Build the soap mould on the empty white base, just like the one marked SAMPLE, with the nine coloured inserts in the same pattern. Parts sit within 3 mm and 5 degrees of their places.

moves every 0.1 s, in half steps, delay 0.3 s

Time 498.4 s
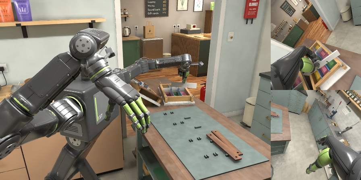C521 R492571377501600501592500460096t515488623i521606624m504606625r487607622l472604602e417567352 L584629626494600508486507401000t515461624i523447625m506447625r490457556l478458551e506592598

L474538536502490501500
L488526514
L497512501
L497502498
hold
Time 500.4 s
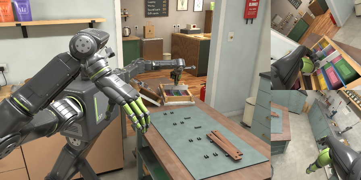C521 R492571377501600501592500460096t515488623i521606624m504606625r487607622l472604602e417567352 L576639639493599509496508400000t515461624i523447625m506447625r490457556l478458551e501593601

L498504499500498500500
L500508500
L500508500498496499500
L498506499
L498506499
L498506499
L498506499
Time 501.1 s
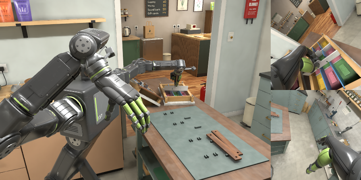C521 R492571377501600501591500460096t515488623i521606624m504606625r487607622l472604602e417567352 L576642639493599507499507400000t515461624i523447625m506447625r490457556l478458551e502593600

L498506499
hold
L500500500
L501500498
L501500498
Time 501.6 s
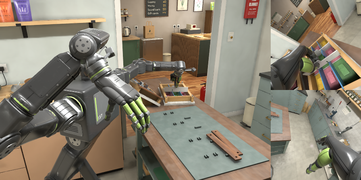C521 R492571377501600501592500460096t515488623i521606624m504606625r487607622l472604602e417567352 L577644640493599507499507400000t515461624i523447625m506447625r490457556l478458551e503593600

L498502499499500497500
L494504498501500496500i499508497m499511494
L491504499500500493500
L491502499500500493500
L495500497
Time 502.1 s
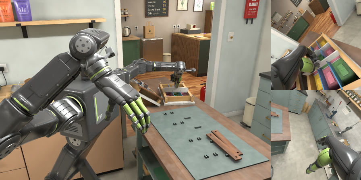C521 R492571377501600501591500460096t515488623i521606624m504606625r487607622l472604602e417567352 L577645639495600507499507400000t515461624i523447625m506447625r490457556l478458551e502593600

hold
hold
hold
L498500499501500498500
L498506499
L497508498
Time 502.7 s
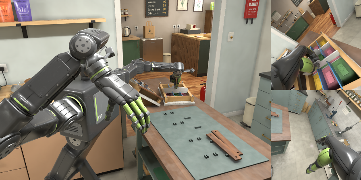C521 R492571377501600501592500460096t515488623i521606624m504606625r487607622l472604602e417567352 L576646639498600507499507400000t515461624i524447625m506447625r490457556l478458551e500593601

L497508498501500498500
L497508498
L498508496
L498508496503500499500
L498508496
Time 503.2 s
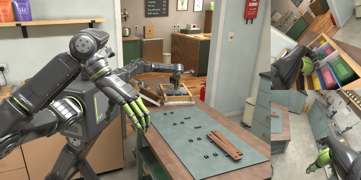C521 R492571377501600501592500460096t515488623i521606624m504606625r487607622l472604602e417567352 L576649639499600508499508400000t515461624i524447625m506447625r490457556l478458551e500593601

L498508499
L498508499t502481493i498509497
L498508499
L498506499
L498502499
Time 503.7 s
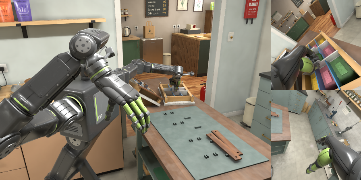C521 R492571377501600501592500460096t515488623i521606624m504606625r487607622l472604602e417567352 L576652639499600509499509400000t515461624i524447625m506447625r490457556l478458551e500593601

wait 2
Lt501489496i499505498m500506497
Lt500499500i500501500m500501500
Lt500502500i500498500m500498500
Lt500504500i500496500m500496500
Lt500508499i501491499m500489499r500501502l500501501
Lt500509500i500490500m500490500r500501504l500502504
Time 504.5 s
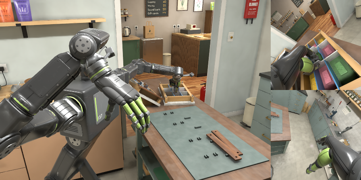C521 R492571377501600501591500460096t515488623i521606624m504606625r487607622l472604602e417567352 L576653639499600509499509400002t515463625i524446626m506446626r490457556l478458551e500593601

Lt500505500i500493500l501503504
Lm500498500r500501506l501501505
L497494498
L497488498r500501505l500500503
L498476499r500500502
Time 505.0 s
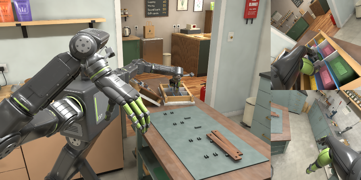C521 R492571377501600501592500460096t515488623i521606624m504606625r487607622l472604602e417567352 L576654639499600509499509400021t515471624i524435625m506435625r490459561l478461555e500593601

L498466499r500500502l501500502
L498464499
L498470499
L498482499
L499490497
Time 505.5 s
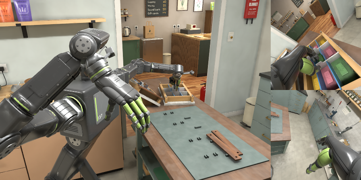C521 R492571377501600501592500460096t515488623i521606624m504606625r487607622l472604602e417567352 L576648639499600509499509400020t515471624i524435625m506436625r490460566l479461559e499593601

hold
hold
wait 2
Lt500501500i500499501
Lt500508502i499490503m499506496
Lt499523502i496476502m499518479
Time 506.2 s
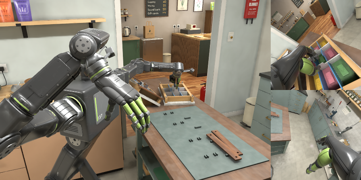C521 R492571377501600501592500460096t515488623i521606624m504606625r487607622l472604602e417567352 L576645639499600509499509400021t515471624i524435625m506436625r490460566l479461559e499593601

Lt500533500i494467499m499519464
Lt500531497i494472496m499511462
Lt500520496i496484496m501503474
Li498494498m501501490
Li498496498m501501494
hold
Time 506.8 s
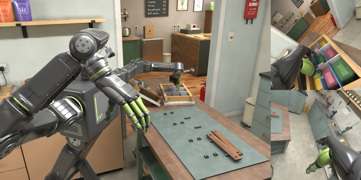C521 R492571377501600501592500460096t515488623i521606624m504606625r487607622l472604602e417567352 L576645639499600509499509400064t515507625i518399625m505456584r490460566l479461559e499593601

L499492494t500490501i498511501m500500497
L503484488500502500500t500488502i499512501
L513476470500508500500t500487500i500511499
L526474443498514499500t500489495i500509491
L535478422498518499500t500489489i500511484
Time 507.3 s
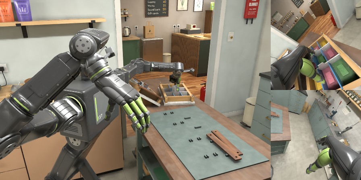C521 R492571377501600501592500460096t515488623i521606624m504606625r487607622l472604602e417567352 L576645639499600509499509400061t515506624i515404626m506457574r490460566l479461559e499593601

L541484409498520499500t501488483i501510484
L541488402500522500500t500495491i500502493
L540492400499524502500t501495493i501502497
L539494398497522501500t499497499i500502500m500500499
L534496398496522499500t500498498i500502499m501500500
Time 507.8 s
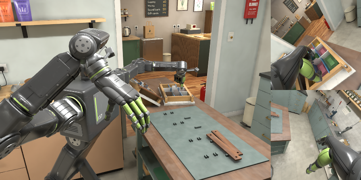C521 R492571377501600501591500460096t515488623i521606624m504606625r487607622l472604602e417567352 L585640620501600508484508402032t516486611i516422609m506457574r490460566l479461559e504593599

L531498398497524501500t500496498i500503498
L530498397497524501500t500500498i500500499
Re500500500 L528498396497522501500i500499500e539494473
L525496397497522501500m499500500
L524496396498522499500
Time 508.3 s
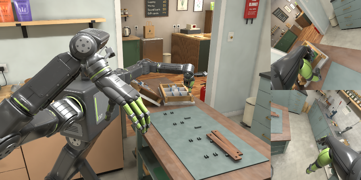C521 R492571377500600501592500460096t515488623i521606624m504606625r487607622l472604602e417567352 L596639589502600506460506408026t516482606i516425607m507457574r490460566l479461559e514593594

L521498396498522499500
L519498395497522501500
L517496394497522501500
L515496395497524501500
Re500500500 L512498395499524502500e540494454
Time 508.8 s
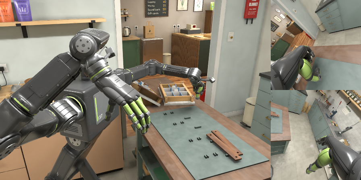C521 R492571377500600501592500460096t515488623i521606624m504606625r487607622l472604602e417567352 L603639563503600504444505417027t516483606i516423607m506457574r490460566l479461559e525592585

L510498394499522502500e541494448
L509496393497522501500e537498448
L506498393497522501500e536500445
L503498394497522501500e532500444
L500498395497524501500e531498442
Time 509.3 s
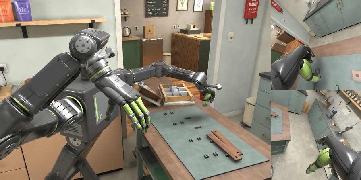C521 R492571377501600501592500460096t515488623i521606624m504606625r487607622l472604602e417567352 L607639534502600502427503431028t516483606i516423607m506457574r490460566l479461559e536591571

L499502394499524502500e527500441
L496504394497522501500e526500436
L493514395497522501500e523506436
L493520399500524500500e520510434
L492532404500522500500e516512436
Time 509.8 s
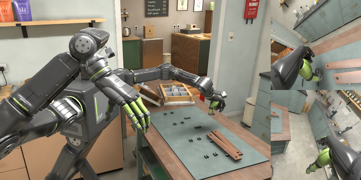C521 R492571377501600501591500460096t515488623i521606624m504606625r487607622l472604602e417567352 L608640504501600500414501449028t516483606i516423607m506457574r490460566l479461559e545591555

L491550415497518501500
L492562437497514501500
L493562460498510499500
L495548482498506499500
L497528498
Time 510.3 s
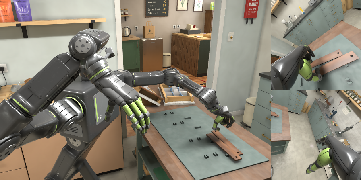C521 R492572376501600501592500460096t515488623i521606624m504606625r487607622l472604602e417567352 L606652476500600499405500467028t516483606i516423607m506457574r490460566l479461559e549596539

L498510503
hold
L499498502
hold
hold
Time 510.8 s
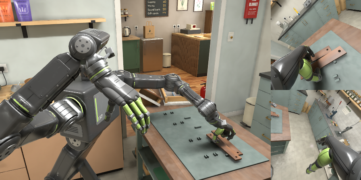C521 R492571376501600501592500460096t515488623i521606624m504606625r487607622l472604602e417567352 L605659474500600499405500470028t516483606i516423607m506457574r490460566l479461559e549600537

hold
hold
hold
L499498504
L498498506
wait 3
L498506503
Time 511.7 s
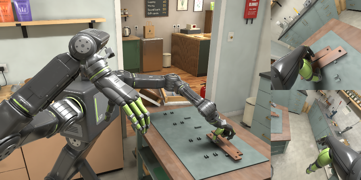C521 R492572376501600501592500460096t515488623i521606624m504606625r487607622l472604602e417567352 L605659474500600499405500470028t516483606i516423607m506457574r490460566l479461559e549600537

L498514503502500501500
L498524503
L499530502
L499528502
L499518502
hold
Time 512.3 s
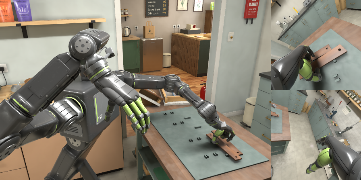C521 R492572376501600501592500460096t515488623i521606624m504606625r487607622l472604602e417567352 L605663475499600499405499470028t516483606i516423607m506457574r490460566l479461559e548603536

L499500502
hold
hold
Lt501495500i500505500
hold
Li501505500
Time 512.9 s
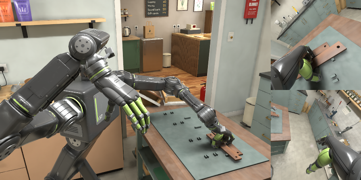C521 R492572376501600501592500460096t515488623i521606624m504606625r487607622l472604602e417567352 L605667474500600499405500470028t516483606i516423607m506457574r490460566l479461559e548604536

Li501505500
Lt500498500i500505500
Lt500501500i500501500
Lt500497499i500504498m500500498r500500498l500500498
Lt500493498i501507497m500500497r500500497
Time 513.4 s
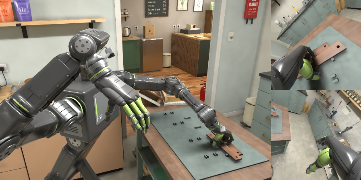C521 R492572376501600501592500460096t515488623i521606624m504606625r487607622l472604602e417567352 L605667474500600499405500470020t516479607i517430608m506457574r490460566l479461559e548604536

L498494503t500492498i501508497m500500497r500500497l501500497
L498486503t501490497i502510497m501500497r500500497
L499474502m501500497r500500497l501499498
L499464502m500500497r500500497l500500498e503478499
L499464502m500500497r500500497l500500498
L499470502m500500497l500500498
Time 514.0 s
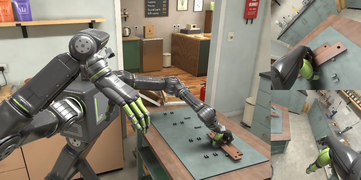C521 R492572376501600501592500460096t515488623i521606624m504606625r487607622l472604602e417567352 L605665474500600499405500470018t516477606i517432607m506457570r490460562l479461556e548603537

L498482503m500500497r500499497l500499498
hold
L499496502m500499498l500499498
hold
Lm500499498r500499499l500499499
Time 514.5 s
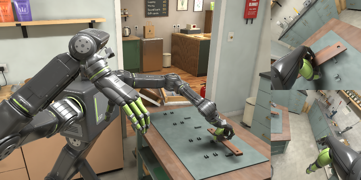C521 R492572376501600501592500460096t515488623i521606624m504606625r487607622l472604602e417567352 L605658475500600499405500470017t517476606i518431608m506457565r490459558l478460553e549600537

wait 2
L498484506r500499499
L499470516500496500500
L501460542500488500500
L501456570500482500500
L501462592498476499500
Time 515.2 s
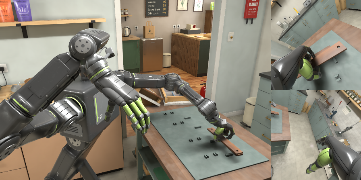C521 R492572376501600501592500460096t515488623i521606624m504606625r487607622l472604602e417567352 L605656475500600500405500469018t517476606i518431608m506455563r490458556l478458551e549598538

L500476605500474500500e485486562
L496486610500472500500e480484566
L495490609500472500500
L491494607500472500500
L489496608500472500500
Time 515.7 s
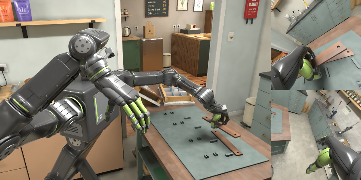C521 R492571377501600501592500460096t515488623i521606624m504606625r487607622l472604602e417567352 L606648497500600499413500451018t517476606i518431608m506455563r490457556l478458551e545594555

L488498609500472500500
L485498610502472501500
L481496608502472501500
L478496605500470500500
L476498604500470500500e460496550
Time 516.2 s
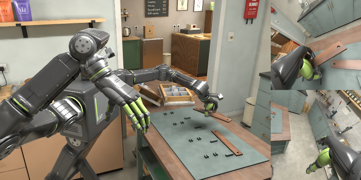C521 R492571377501600501592500460096t515488623i521606624m504606625r487607622l472604602e417567352 L603647527501600499429500429018t517476606i518431608m506455563r490457556l478458551e536594572

L474498605502472501500e460492546
L471498605503472499500
L469496604501472498500
L468498603500472500500
L466498602500472500500
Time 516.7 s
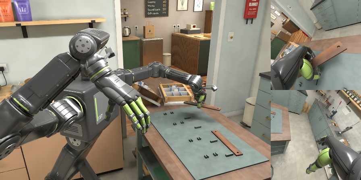C521 R492571377501600501592500460096t515488623i521606624m504606625r487607622l472604602e417567352 L597647556501600500451500413018t517476606i518431608m506455563r490457556l478458551e524594585

L461498602500470500500
L460498600502470501500
L458500599503472499500
L456500596501472498500
L456504591500472500500
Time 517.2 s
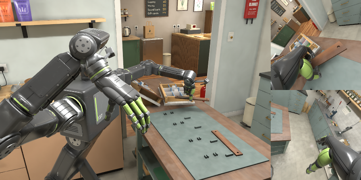C521 R492571377501600501592500460096t515488623i521606624m504606625r487607622l472604602e417567352 L588647585501600500477500403018t517476606i518431608m506455563r490457556l478458551e512593595

L459508581500474500500
L470510557503482499500
L481510533503490499500
L491506513
Lt501492498i501511496
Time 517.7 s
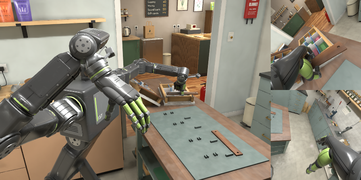C521 R492571377501600501592500460096t515488623i521606624m504606625r487607622l472604602e417567352 L577649609501600500502500400018t517476606i518431608m506455563r490457556l478458551e502592600

hold
L498496496500500500500
hold
L498496499
hold
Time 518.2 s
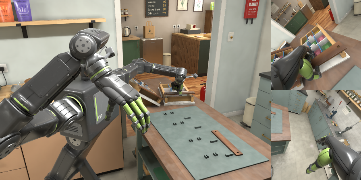C521 R492571377501600501592500460096t515488623i521606624m504606625r487607622l472604602e417567352 L576651612501600501505501400018t517477607i517431608m506455563r490457556l478458551e501592601

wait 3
L498498496
hold
L498496496
hold
hold
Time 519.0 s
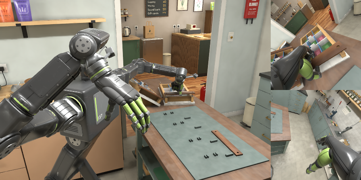C521 R492571377501600501592500460096t515488623i521606624m504606625r487607622l472604602e417567352 L576651612501600501505501400018t517477607i517431608m506455563r490457556l478458551e502592600

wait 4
L498500499
L497504501498502499500
L497508501499504497500
L497508501499504497500
L497508501499504497500
L497506501
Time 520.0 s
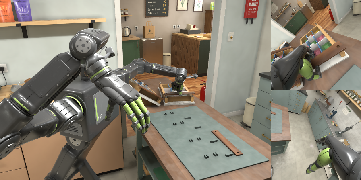C521 R492571377501600501592500460096t515488623i521606624m504606625r487607622l472604602e417567352 L576652612502600501503500400018t517477607i517431608m506455563r490457556l478458551e501592601

L497506501501502498500
L497504501
L496502499
hold
L498498496
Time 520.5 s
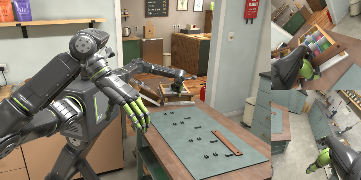C521 R492571377501600501592500460096t515488623i521606624m504606625r487607622l472604602e417567352 L576655612503600501501501400018t517477607i517431608m506455563r490457556l478458551e500592601

L499498497
L501498498
L502498501
L498498503
L496498502
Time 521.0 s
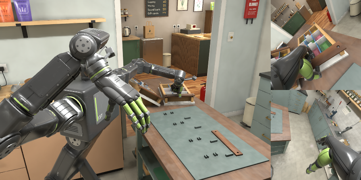C521 R492571377501600501592500460096t515488623i521606624m504606625r487607622l472604602e417567352 L576655612503600501501501400018t518477607i517431608m506455563r490457556l478458551e500592601

L496498499
L497500498
L498500496
L499500497
L497500501
